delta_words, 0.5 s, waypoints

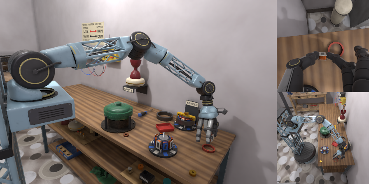R 452 515 878, 19 95 -24, -76 -1 -65, 20, tips 0 -23 175, 30 105 171, 0 20 177, -30 104 172. Base. Camera 583, 1 29 96, 100 -3 0

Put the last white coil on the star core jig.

R left 82 up 20 tipnear 1 ccw 32 tipright 1 close 15t500516493i500490505m500476490r500492503
